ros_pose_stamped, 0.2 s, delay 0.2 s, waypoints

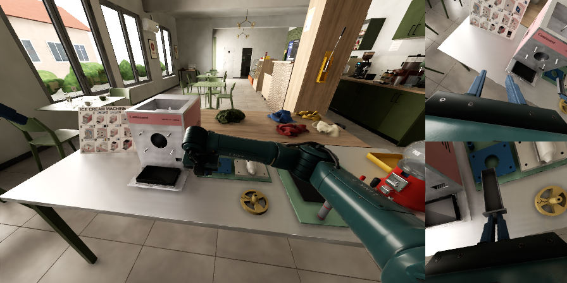R 523 -73 159, 40 -16 -90, -36 -93 0, 7. L 511 381 412, 64 0 -77, 0 -100 0, 43. Base. Camera 118 -18 531, 85 -18 -50, -20 -98 0
right_pose: {position: {x: 0.5232, y: -0.0726, z: 0.1591}, orientation: {x: 0.960, y: -0.178, z: 0.214, w: 0.041}}
right_gripper: {position: 0.0067}
left_pose: {position: {x: 0.5109, y: 0.3806, z: 0.4121}, orientation: {x: -0.940, y: 0.002, z: -0.340, w: 0.001}}
left_gripper: {position: 0.0429}
base: {forward: 0.0000, left: 0.0000, turn_left: 0.000}

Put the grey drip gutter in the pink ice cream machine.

right_pose: {position: {x: 0.5227, y: -0.0720, z: 0.1594}, orientation: {x: 0.960, y: -0.178, z: 0.214, w: 0.041}}
right_gripper: {position: 0.0000}
left_pose: {position: {x: 0.5105, y: 0.3804, z: 0.4128}, orientation: {x: -0.940, y: 0.002, z: -0.340, w: 0.001}}
base: {forward: -0.0283, left: 0.0357, turn_left: 0.168}
